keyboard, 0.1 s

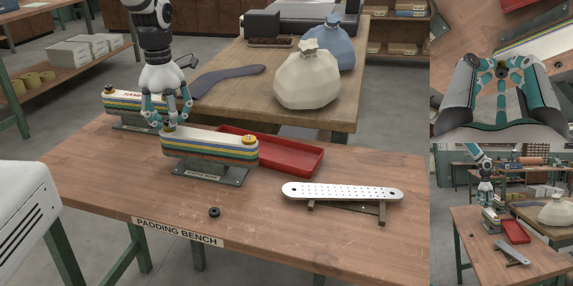R -141 396 760, 0 100 0, -20 0 -98, 37, tips 0 -27 146, 25 -8 147, 16 22 146, -16 21 147, -26 -9 146. Base. Camera 1333, -3 53 85, 100 6 0

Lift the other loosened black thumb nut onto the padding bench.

> q1 x12 thumb 0 3 0 index -3 1 0 middle -3 -3 0 ring 2 -3 0 little 3 2 0
